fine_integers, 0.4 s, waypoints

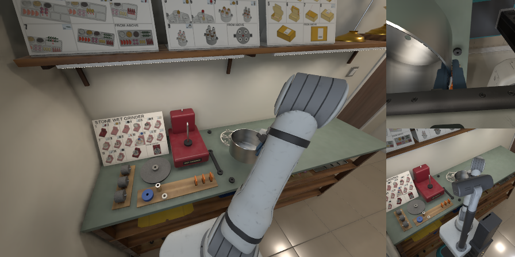R 362 -329 188, -1 37 -93, -100 2 2, 6. Base. Camera 7 126 731, 75 -21 -63, -27 -96 0
36218,-32876,18774,-19925,20461,4051,556,0,0,0

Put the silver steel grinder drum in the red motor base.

40395,-24533,30066,-19846,20251,3724,8,10,0,-1
